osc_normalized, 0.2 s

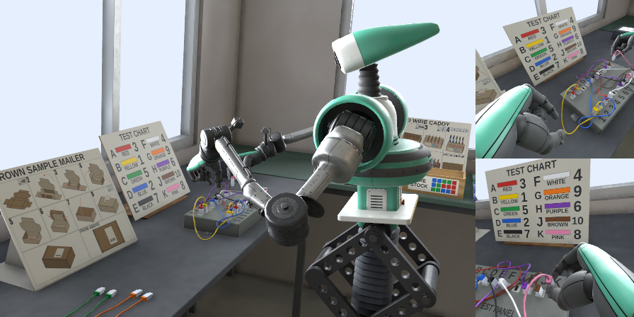R 536 -305 103, 4 72 -70, 100 -6 -1, 0, tips 13 37 123, 16 60 125, 6 44 63, -10 43 56, -22 42 51. L 438 135 199, -18 -45 -87, -93 38 -1, 9, tips 15 -30 124, 15 -64 125, 6 -44 74, -10 -40 66, -21 -39 59. Base. Camera -196 1688 635, 33 -92 -21, -93 -35 6

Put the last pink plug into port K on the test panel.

[-0.001, 0.002, -0.031, 0.000, 0.000, 0.000, 0.99, 0.000, -0.006, 0.003, 0.000, 0.006, 0.003, 0.000, 0.000, 0.000, 0.000, 0.000, 0.000, 0.000, 0.000, 0.000, 0.000, 0.000, 0.000, 0.000, 0.000, 0.000, 0.81, 0.000, 0.000, 0.000, 0.000, 0.000, 0.000, 0.000, 0.000, 0.000, 0.000, 0.000, 0.000, 0.000, 0.000, 0.000, 0.000, 0.000, 0.000]
